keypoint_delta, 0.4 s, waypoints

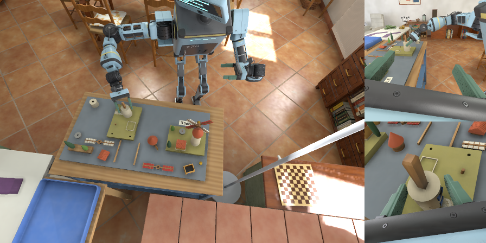R -322 984 575, 31 57 -76, -92 0 -39, 69. L 284 801 747, -100 7 1, 2 24 97, 110. Base. Camera 1862, 4 89 45, 100 -4 0

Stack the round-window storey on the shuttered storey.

R506378535428500450414500522 L500500500 B500500500
